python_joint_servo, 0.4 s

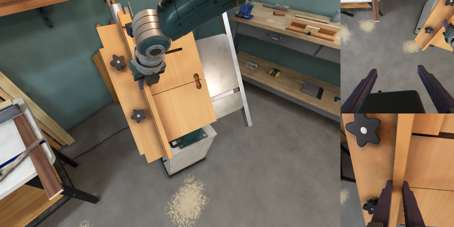R joints 51 36 -88 67 32 -48 -99, 446 -275 1164, 45 -19 -87, -39 -92 0, 18. L joints 91 2 -66 74 85 -113 71, 349 -2 1491, 0 0 -100, 0 -100 0, 80. Torso joints 999. Camera 149 -57 1477, 40 -46 -79, -76 -66 0
right.servo_j([0.884, 0.633, -1.540, 1.162, 0.565, -0.836, -1.731])
right.gripper.move(0.018)
left.servo_j([1.592, 0.036, -1.158, 1.299, 1.476, -1.974, 1.248])
left.gripper.move(0.080)
torso.move(0.999)

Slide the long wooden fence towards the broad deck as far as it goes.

right.servo_j([0.873, 0.672, -1.541, 1.188, 0.557, -0.820, -1.728])
right.gripper.move(0.000)
